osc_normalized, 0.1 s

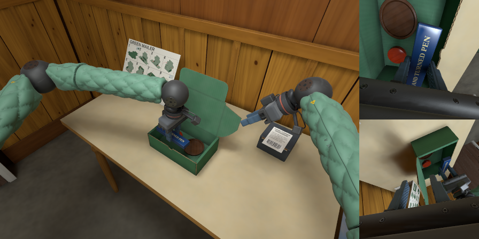R 907 -218 204, -15 67 -73, -98 2 22, 44. L 772 10 100, 0 10 -99, -100 10 1, 35. Base. Camera 360 -347 697, 57 45 -69, 60 -80 -2

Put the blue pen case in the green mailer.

[0.000, 0.000, 0.000, 0.000, 0.000, 0.000, 0.20, 0.000, -0.002, -0.131, -0.001, -0.004, -0.010, 0.46, 0.000, 0.000, 0.000]
